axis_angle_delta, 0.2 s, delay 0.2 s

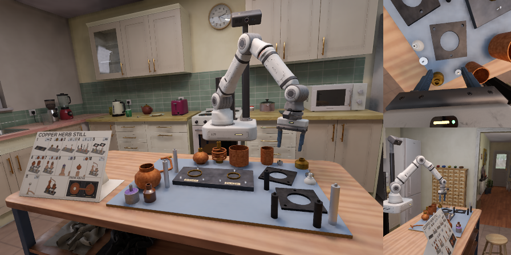R 477 346 126, 3 -9 -100, -36 -93 7, 71. Base. Camera 1360 196 402, -93 -30 -20, -29 95 -7

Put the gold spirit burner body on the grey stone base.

position: -4.4 6.7 -3.9; rotation: 0.83 0.37 0.41 5.8
base: 0.0 0.0 0.0
